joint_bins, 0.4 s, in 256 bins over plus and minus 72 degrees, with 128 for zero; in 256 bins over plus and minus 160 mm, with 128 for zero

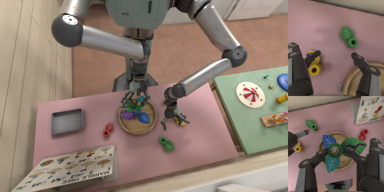R joints 101 -1 -114 112 -72 -31 -75, 497 49 1008, 54 6 -84, 13 -99 1, 33, tips 0 -28 144, 23 91 139, 0 23 146, -23 91 139. L joints 76 44 -109 104 -56 -50 -104, 573 270 880, 51 22 -83, 39 -92 0, 83, tips 0 51 145, 23 -98 133, 0 -49 146, -23 -102 129. Torso joints 837. Base. Camera 798 49 1790, -41 3 -91, -7 100 7

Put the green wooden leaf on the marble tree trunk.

148 128 129 135 132 145 133 36 128 128 128 128 122 132 128 128 128 128 122 131 127 111 132 104 125 134 129 169 128 128 128 128 128 128 128 128 128 128 128 128 127 128 128 128
